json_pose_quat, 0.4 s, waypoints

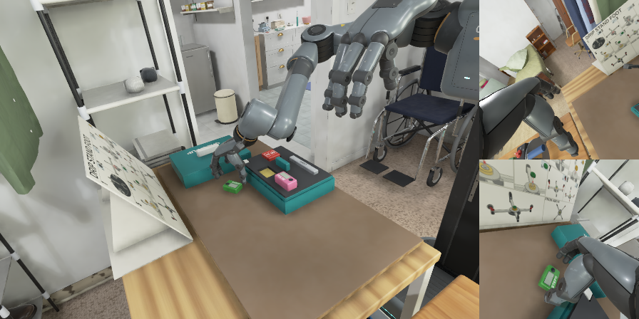R 676 -379 881, 0 0 -100, 43 -90 0, 70, tips 16 3 124, 27 90 125, 6 90 125, -13 40 67. L 606 -9 1187, 0 0 -100, -100 0 0, 96, tips 17 13 122, 29 -106 123, 6 -107 125, -18 -107 121. Camera 953 249 1330, -39 -77 -50, -85 51 -13
{"right": {"position": [0.676, -0.379, 0.881], "rotation": [0.000, 0.975, 0.223, -0.002], "gripper": 0.070, "thumb": [0.016, 0.003, 0.124], "index": [0.027, 0.090, 0.125], "middle": [0.006, 0.090, 0.125], "ring": [-0.013, 0.040, 0.067]}, "left": {"position": [0.606, -0.009, 1.187], "rotation": [0.000, 0.707, -0.707, 0.000], "gripper": 0.096, "thumb": [0.017, 0.013, 0.122], "index": [0.029, -0.106, 0.123], "middle": [0.006, -0.107, 0.125], "ring": [-0.018, -0.107, 0.121]}}

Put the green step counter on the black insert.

{"right": {"position": [0.675, -0.379, 0.863], "gripper": 0.060, "thumb": [0.016, 0.008, 0.124], "index": [0.026, 0.084, 0.125], "middle": [0.006, 0.085, 0.125], "ring": [-0.013, 0.040, 0.066]}}
